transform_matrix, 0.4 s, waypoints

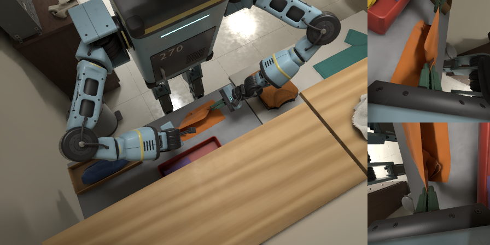R 260 -166 75, -41 14 -90, 91 5 -41, 2. L 240 60 71, -23 -76 -60, -91 -6 41, 2. Base. Camera 610 -234 1045, -35 13 -93, 47 88 -6
right matrix: 0.011 0.912 -0.409 0.260 0.989 0.052 0.142 -0.166 0.151 -0.406 -0.901 0.075; gripper: 0.002
left matrix: 0.351 -0.908 -0.227 0.240 -0.643 -0.058 -0.764 0.060 0.680 0.414 -0.604 0.071; gripper: 0.002
base: 0.000 0.000 0.000

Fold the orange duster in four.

right matrix: 0.023 0.931 -0.366 0.232 0.997 0.004 0.073 -0.168 0.069 -0.366 -0.928 0.110; gripper: 0.003
left matrix: 0.354 -0.907 -0.227 0.225 -0.644 -0.060 -0.763 0.057 0.678 0.417 -0.605 0.105; gripper: 0.003
